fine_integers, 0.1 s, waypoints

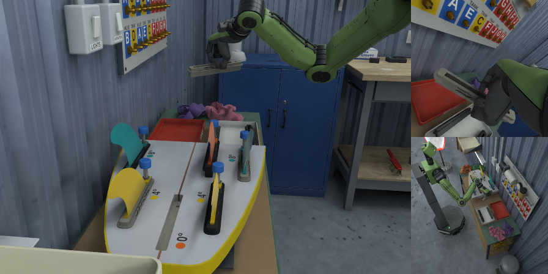R 474 -469 281, 7 -22 -97, 40 -89 23, 6, tips 18 32 106, 19 61 108, 6 45 63, -10 43 56. Base. Camera 606 629 485, -9 -93 -36, -100 9 1
47404,-46938,28131,28484,6125,385,571,1841,3218,10630,1919,6064,10825,613,4513,6296,-1005,4258,5582,0,0,0

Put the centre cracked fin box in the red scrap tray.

47490,-46888,28133,28480,6216,377,0,1887,4089,10176,2026,5098,10343,616,4432,6362,-1003,4262,5575,4,0,-1247
